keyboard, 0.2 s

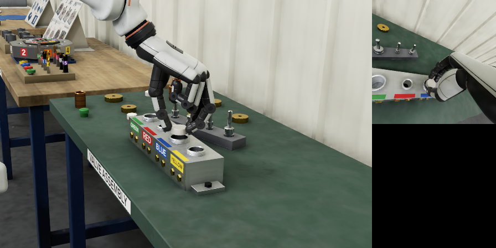R -3 328 1014, 0 100 0, 100 0 0, 27, tips 22 40 177, 34 89 179, 9 89 177, -14 61 79, -31 59 72. Base. Camera 1275, 1 31 95, 100 -3 0

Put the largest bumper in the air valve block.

> d1 f4 x15
